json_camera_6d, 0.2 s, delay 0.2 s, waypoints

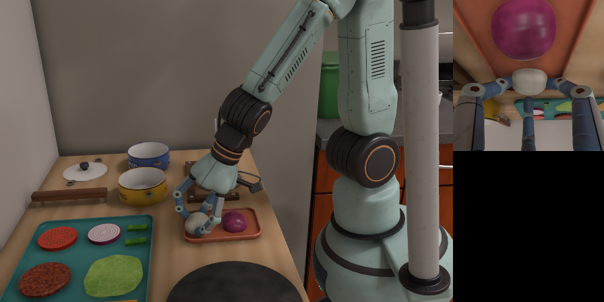R -68 137 882, -42 84 36, -42 17 -89, 45, tips 0 -36 146, 30 23 146, -16 9 141. Base. Camera 510, -1 -91 -40
{"arm": {"position": [-0.068, 0.137, 0.882], "rotation": [0.804, 0.523, -0.284, -0.424, 0.168, -0.890], "gripper": 0.045, "thumb": [0.000, -0.036, 0.146], "index": [0.030, 0.023, 0.146], "middle": [-0.016, 0.009, 0.141]}, "base": [0.000, 0.000, 0.000]}

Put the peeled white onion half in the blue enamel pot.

{"arm": {"position": [-0.073, 0.096, 0.875], "rotation": [0.798, 0.526, -0.293, -0.434, 0.166, -0.885], "gripper": 0.031, "thumb": [0.000, -0.022, 0.142], "index": [0.018, 0.004, 0.140], "middle": [-0.015, 0.009, 0.141]}, "base": [-0.001, 0.000, 0.000]}
